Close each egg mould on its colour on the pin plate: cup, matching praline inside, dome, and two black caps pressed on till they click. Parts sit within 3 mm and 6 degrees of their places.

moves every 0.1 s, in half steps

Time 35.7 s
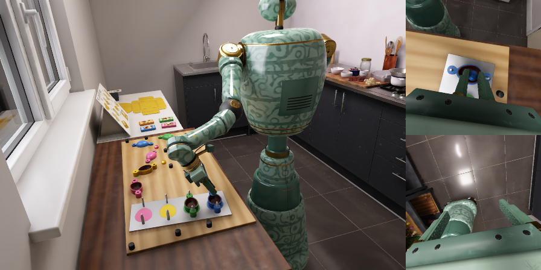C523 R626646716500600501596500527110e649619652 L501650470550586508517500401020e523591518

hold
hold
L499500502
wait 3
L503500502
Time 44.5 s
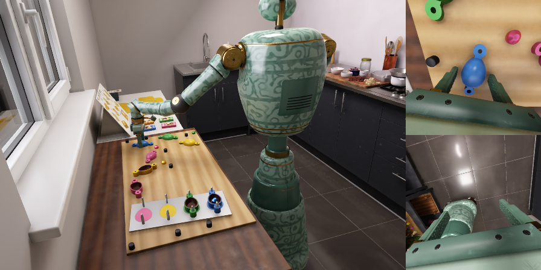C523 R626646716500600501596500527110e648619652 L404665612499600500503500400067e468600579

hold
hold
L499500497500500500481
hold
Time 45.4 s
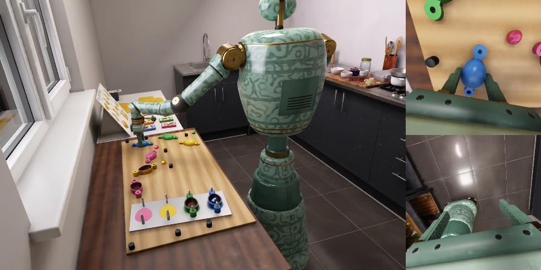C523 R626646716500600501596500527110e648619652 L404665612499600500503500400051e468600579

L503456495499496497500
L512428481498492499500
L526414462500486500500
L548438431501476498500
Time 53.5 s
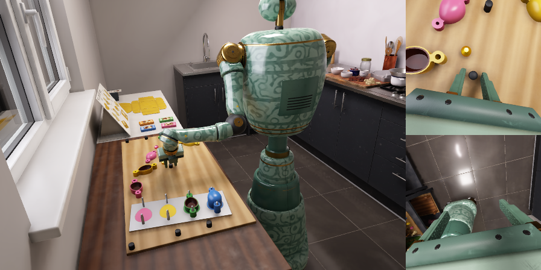C523 R626646716500600501596500527110e649619652 L452664548486586548596500528025e530614540

hold
hold
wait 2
L500480500
L501456498
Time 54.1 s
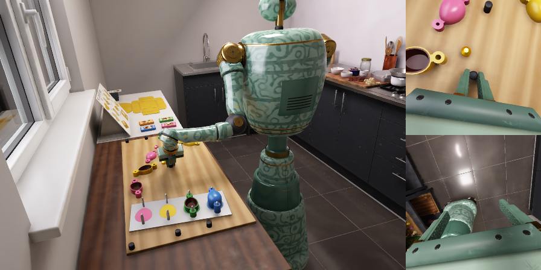C523 R626646716500600501596500527110e649620652 L452663548486586548596500528018e530614540

L512430484e514472464
L525416464500502500500e524458451
L548438436500504500500e536456454
L567470410501504498500e546462465
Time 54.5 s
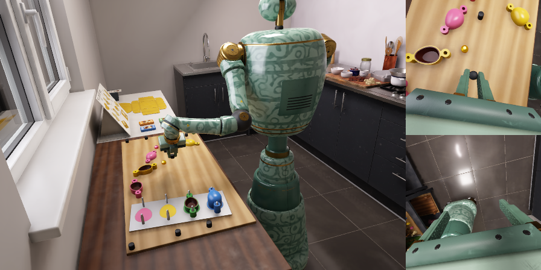C523 R626646716500600501596500527110e648619652 L458648540486587548597501526018e536606531

L574490398501504498500e545466474
L577498395500506500500e539468480
L578500393500506500500e532468480
L578500396e523468479
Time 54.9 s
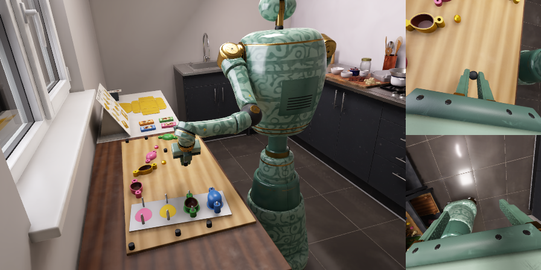C523 R626646716500600501596500527110e649620652 L475647517488586549597500522018e544599526

L578498396498504499500e513470480
L577500395498506499500e501470479
L573506400e488474478
L567512410498504499500e477478481
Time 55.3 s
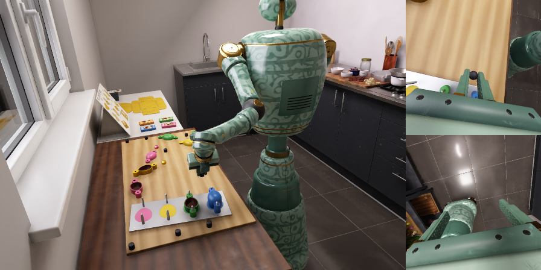C523 R626646716500600501596500527110e648619652 L492647494490586550598500520018e545592521

L547514437
L525512464
L510508485498502499500
hold
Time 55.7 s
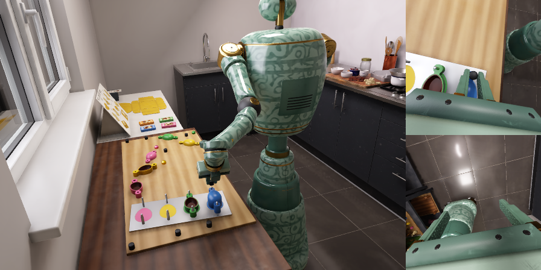C523 R626646716500600501596500527110e648619652 L499650484491586550598500518018e541589518

hold
hold
hold
L499508497
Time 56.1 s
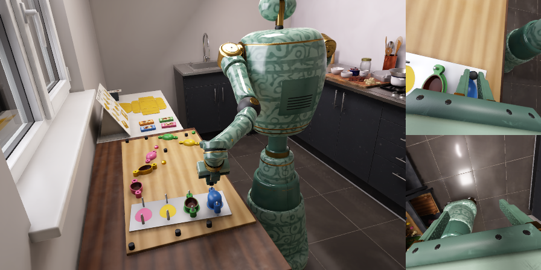C523 R626646716500600501596500527110e648619652 L499650484491586549598500518018e541590519

L499516497
L498516499
L501514498
L501514498
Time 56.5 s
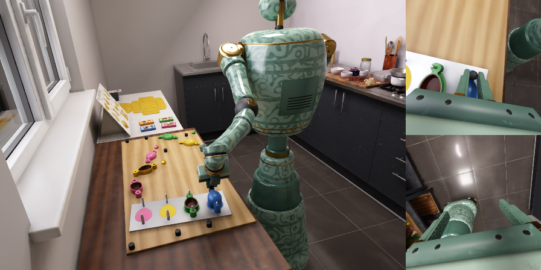C523 R626646716500600501596500527110e648619652 L499654484491586550598500518018e539590519

L500514500
L500516500
L500520500498500499500
L500526500
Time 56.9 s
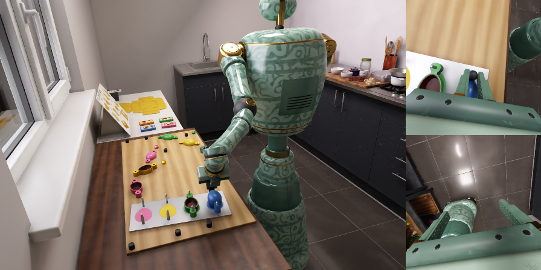C523 R627646717500600500596500527110e648619652 L499655484491586550598501517018e537591519

L500528500
L500526500
hold
hold
L500510500
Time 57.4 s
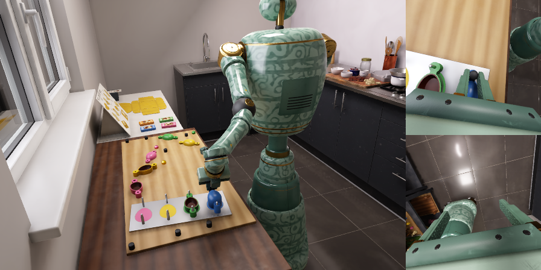C523 R627646717500600500596500527110e648619652 L499656484491586550598501517018e536591518

L500502500498500499510
L500500500498500499508
L499494502
L500480504
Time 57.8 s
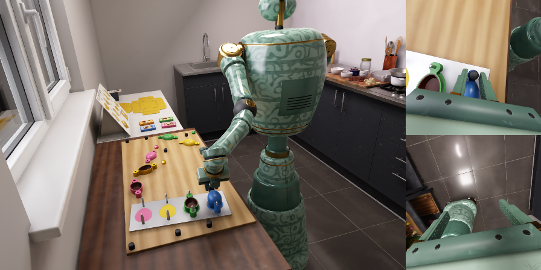C523 R626646716500600501596500527110e648619652 L499656484491587549598500517026e537591519

L495468511501506498500e513498499
L479468537501528498500e511502502
L461474568500548500500e507506504
L448486597501566498500e493510507
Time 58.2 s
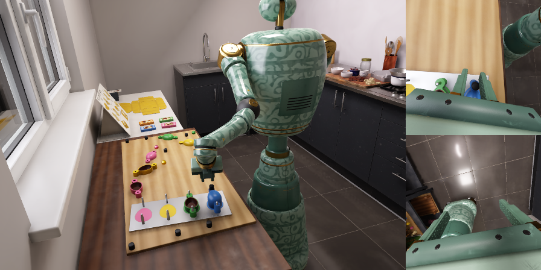C523 R626646716500600501596500527110e649620652 L495649492501587549600500498026e540591519

L438496617501578498504e473514504
L433500621503582499500e457512504
L434500622503584499505e441510503
L434500622502584501500
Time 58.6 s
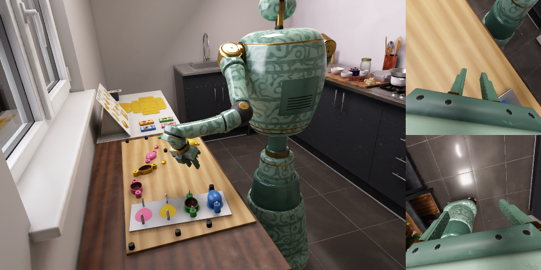C523 R626646716500600501596500527110e648619652 L480649518530587539580499440031e532594520

L432500622502584501500
L434500622501584498500
L434500622501584498500e382484515
L432500622503584499500e372484530
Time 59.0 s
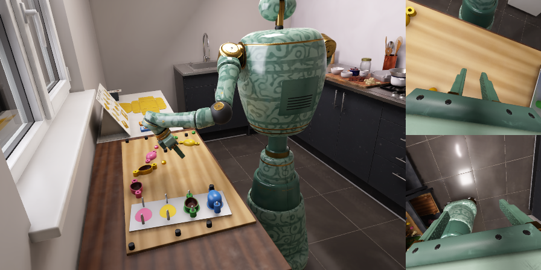C523 R626646716500600501596500527110e648619652 L466649545548587513528499404031e510592522

L433500621502582501503e367484548
L434500622502582501500e370482567
L434502622502582501500e373476585
L438512617502580501500e387478599
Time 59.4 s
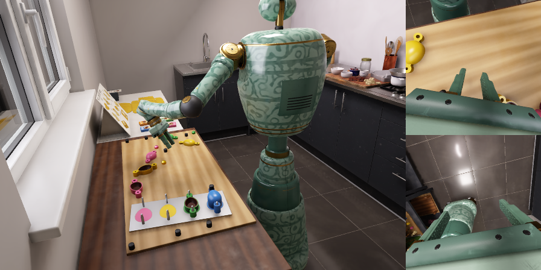C523 R626646716500600501596500527110e649619652 L451649571547587482465499406034e481588536

L442520606502572501500e410488604
L456518574502550501500
L474512540502528501500
L489506517503512502500
